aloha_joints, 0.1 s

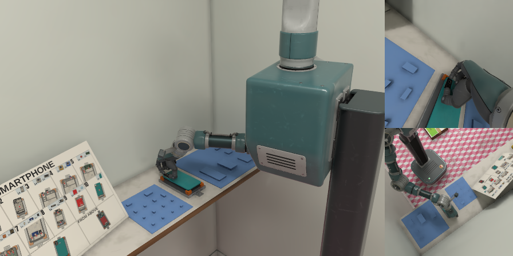R joints 23 26 -30 82 11 -61 38, 606 -193 876, 0 0 -100, 99 -17 0, 16, tips 17 25 107, 18 67 108, 6 45 64, -10 42 57, -22 41 52. Torso joints 860. Base. Camera -190 711 1630, 54 -74 -41, -82 -57 -5
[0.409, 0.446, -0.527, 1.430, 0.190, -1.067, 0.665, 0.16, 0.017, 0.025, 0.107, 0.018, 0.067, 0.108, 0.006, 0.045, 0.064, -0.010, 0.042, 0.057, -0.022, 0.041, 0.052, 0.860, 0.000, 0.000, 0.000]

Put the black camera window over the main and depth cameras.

[0.408, 0.446, -0.527, 1.430, 0.190, -1.067, 0.666, 0.01, 0.017, 0.028, 0.105, 0.018, 0.064, 0.107, 0.006, 0.045, 0.065, -0.010, 0.041, 0.058, -0.022, 0.042, 0.052, 0.860, 0.000, 0.000, 0.000]
